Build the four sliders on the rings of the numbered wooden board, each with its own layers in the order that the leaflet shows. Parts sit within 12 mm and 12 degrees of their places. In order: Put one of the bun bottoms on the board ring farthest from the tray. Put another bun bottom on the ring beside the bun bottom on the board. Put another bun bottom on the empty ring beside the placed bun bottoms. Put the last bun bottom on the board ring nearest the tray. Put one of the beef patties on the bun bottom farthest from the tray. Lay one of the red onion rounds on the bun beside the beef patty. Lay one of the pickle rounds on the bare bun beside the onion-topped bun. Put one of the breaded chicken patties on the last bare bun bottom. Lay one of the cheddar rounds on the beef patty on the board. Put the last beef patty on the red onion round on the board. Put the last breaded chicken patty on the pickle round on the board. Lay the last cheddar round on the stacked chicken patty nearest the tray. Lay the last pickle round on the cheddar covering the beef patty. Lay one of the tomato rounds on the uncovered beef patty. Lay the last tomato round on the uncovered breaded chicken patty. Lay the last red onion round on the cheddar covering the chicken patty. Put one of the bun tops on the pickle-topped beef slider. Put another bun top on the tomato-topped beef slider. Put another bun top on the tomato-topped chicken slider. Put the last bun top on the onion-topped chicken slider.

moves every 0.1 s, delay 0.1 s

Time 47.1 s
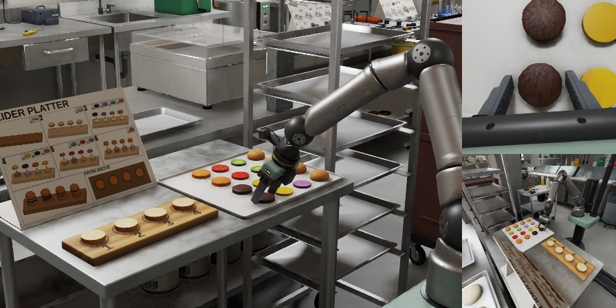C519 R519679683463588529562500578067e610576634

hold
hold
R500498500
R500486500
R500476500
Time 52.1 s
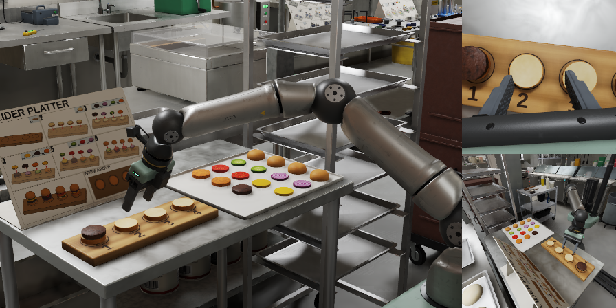C519 R445662633462589525555500583066e556594619

R544503533499503498500
R544504533499503498500
R545504534498503498500
R545504533498503498500
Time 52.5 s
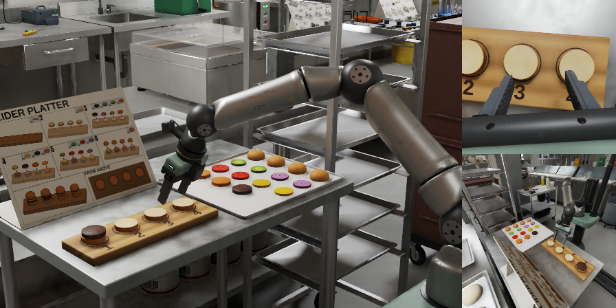C519 R464663648465590526559500581066e572585627

R544503533499503499500
R544503533499503499500
R545504534499503498500
R545504534499503498500
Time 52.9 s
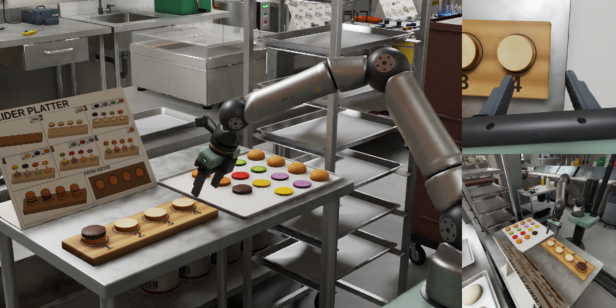C519 R484664663468591525563500578066e587580631

R544503532499503498500
R544503533499503498500
R544504533499503499500
R545504533498503499500
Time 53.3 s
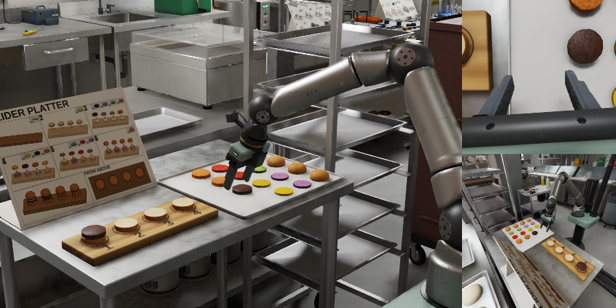C519 R504666677471592526566500575066e600578634

R545503533499503498500
R544504533499503498500
R544504533499503499500
R544504533499502499500
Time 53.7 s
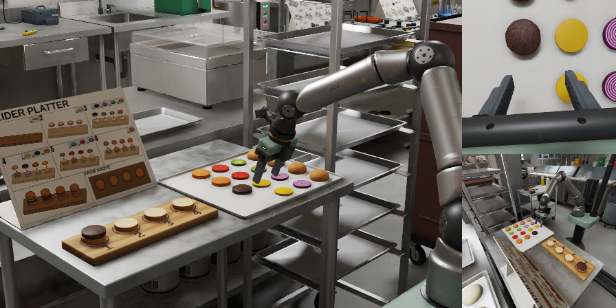C519 R524668692474593525570500572066e613578637

R541503531499502499500
R537504528
R529505522
R520506514
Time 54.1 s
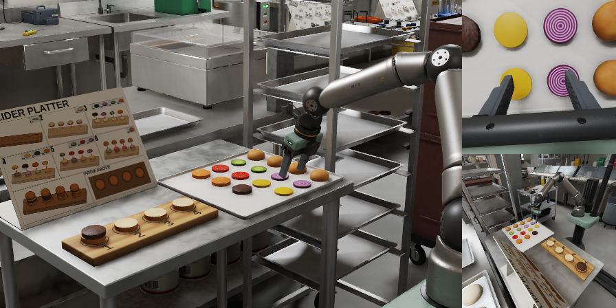C519 R542669706476594524572500570066e624581640

R510504507500501499500
R504501503
hold
R500500500
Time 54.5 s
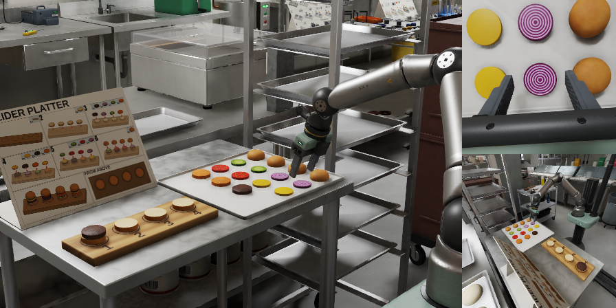C519 R548671710477594524572500569066e626583641

R499502500
R499511500
R500519500
R500519499
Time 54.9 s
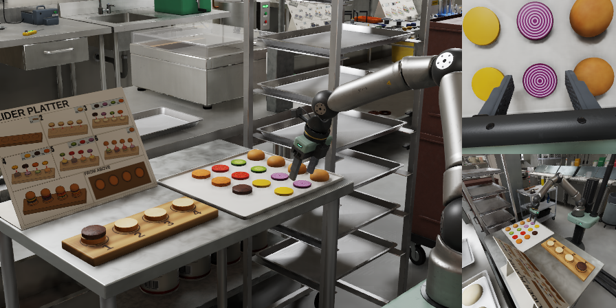C519 R548674710477594525572500569066e626583642

R500514499
R500507500
hold
hold
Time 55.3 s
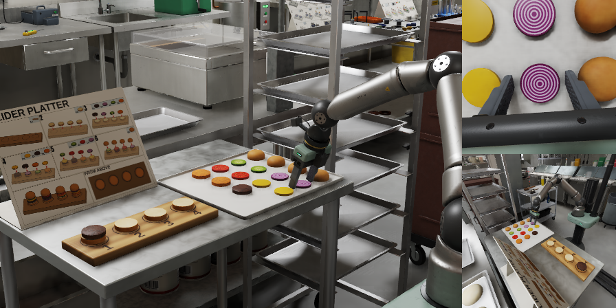C519 R548679710477594525572500569066e625585644

R500500500500500500483
hold
hold
hold
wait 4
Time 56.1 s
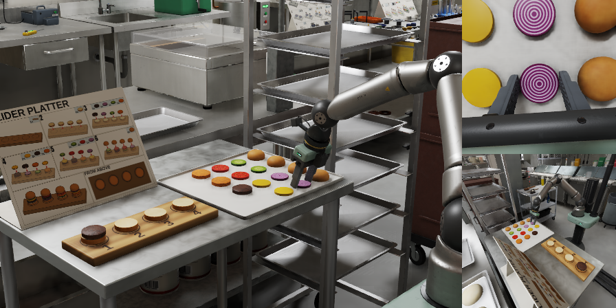C519 R548679710477594524572500569050e625585644

R500498500
R500486500
R500476500
R500482500
hold
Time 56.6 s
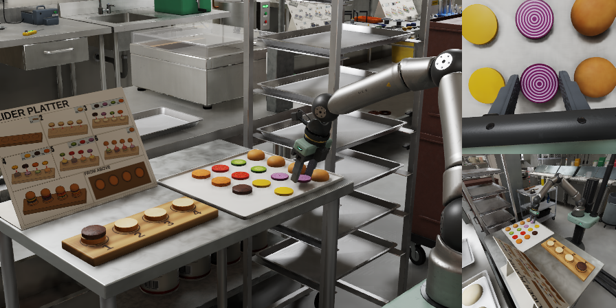C519 R548673710477594525572500569050e626583642

hold
hold
R493496494
R484492488
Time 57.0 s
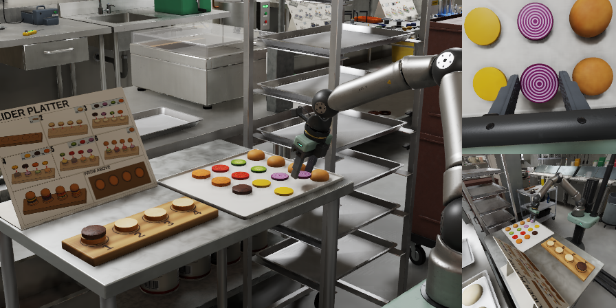C519 R547672709477594524572500569050e626583642

R473493481
R466497476
R461498472
R459498471
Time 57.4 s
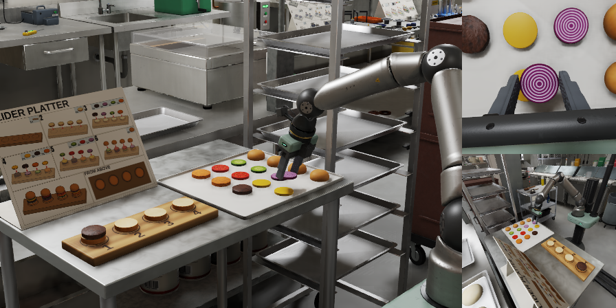C519 R535670700477594524572500569050e620580640

R458499470
R458499470
R458498470
R458499470500499501500
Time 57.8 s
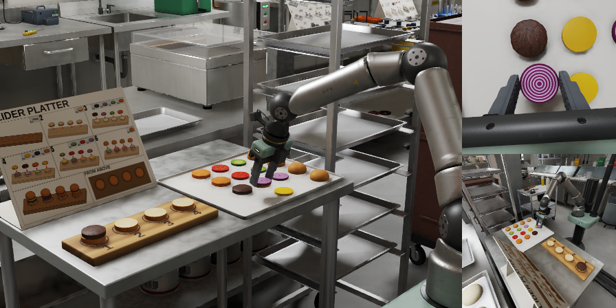C519 R516669687477594525572500569050e607579637

R458499470
R458498470
R458499470
R458499470
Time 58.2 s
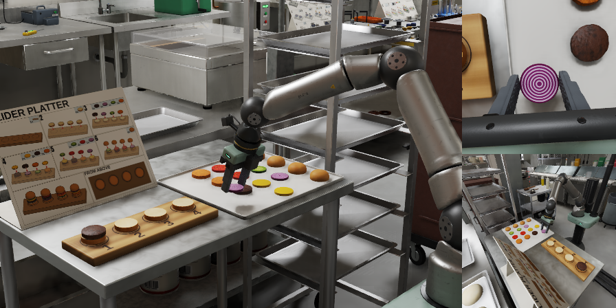C519 R497668674476594524572500570050e594580635

R458498470
R458498470
R458499471
R458499470
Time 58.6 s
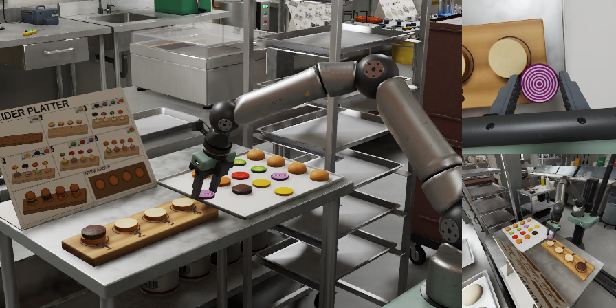C519 R479668661476594524572500570050e580584632

R458499470
R458498470
R458498470
R458499470
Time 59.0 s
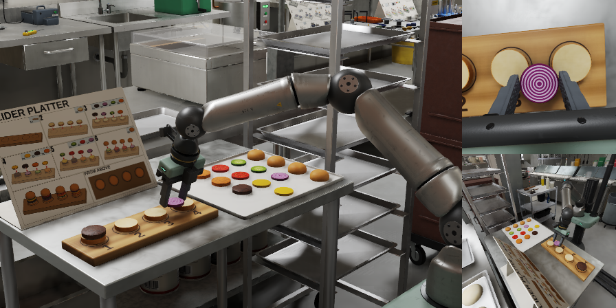C519 R460667647476594524572500570050e564592626

R458499470
R459500471
R464503475
R471507480
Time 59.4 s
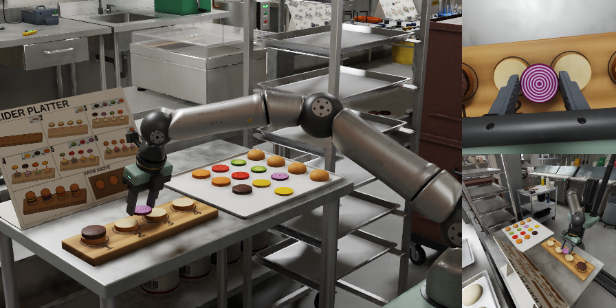C519 R442667634476594524572500570050e548603617

R482510488
R492510494
R498506499
hold
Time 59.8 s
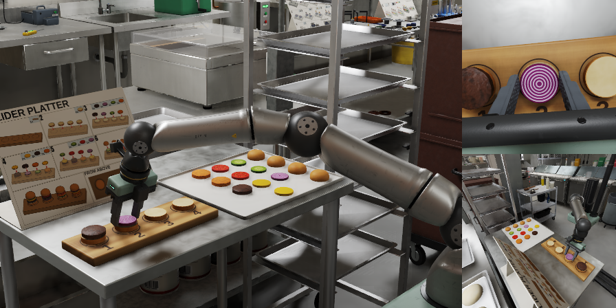C519 R435671630476594524572500570050e539611610

R500500500
hold
R500500500500499500516
hold
R500500500500500500500
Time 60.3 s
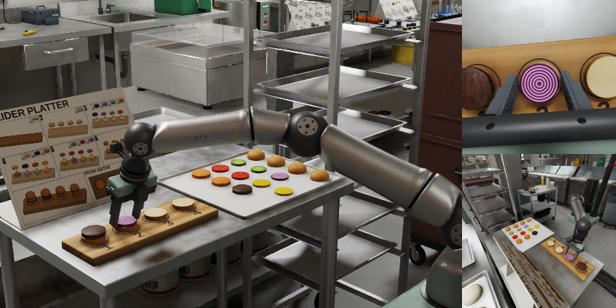C519 R435671630476594524571500570067e539611610

R500500500
R500498500
R501490502
R503480504
R511476514
